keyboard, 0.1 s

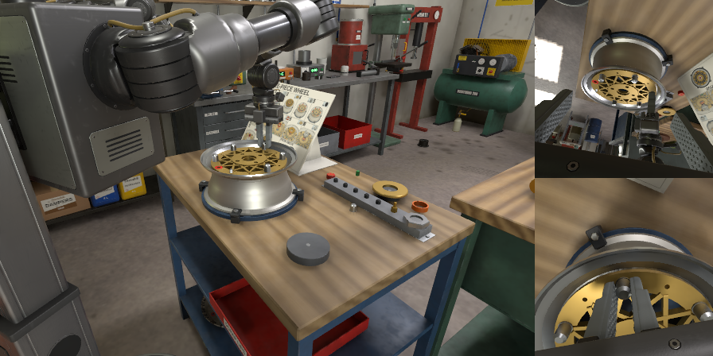R -12 338 968, 0 100 0, 92 0 -40, 16. L -269 171 1072, 44 77 -46, 72 0 69, 110. Base. Camera 477, 0 43 90, 100 1 0

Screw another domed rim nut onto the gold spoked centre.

R> e12 x16
